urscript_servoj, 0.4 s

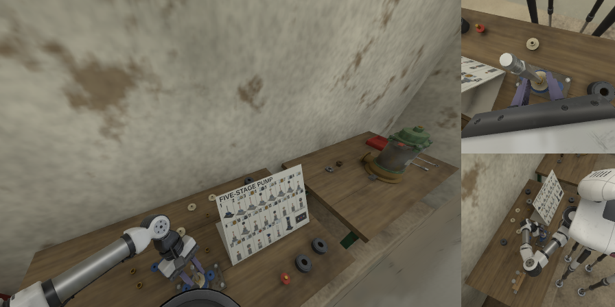R joints -77 92 113 137 69 75 99, 430 -4 114, -51 -28 -81, -49 87 1, 32. Torso joints 671. Base. Camera 247 -38 735, 71 -35 -61, -44 -90 0
servoj([-1.3441, 1.6099, 1.9739, 2.3917, 1.2049, 1.3171, 1.7238])
rq_move(181)
set_torso([0.671])
set_base([0.000, 0.000, 0.0000])

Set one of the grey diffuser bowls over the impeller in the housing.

servoj([-1.3493, 1.5930, 1.9234, 2.1508, 1.0908, 1.3896, 1.8293])
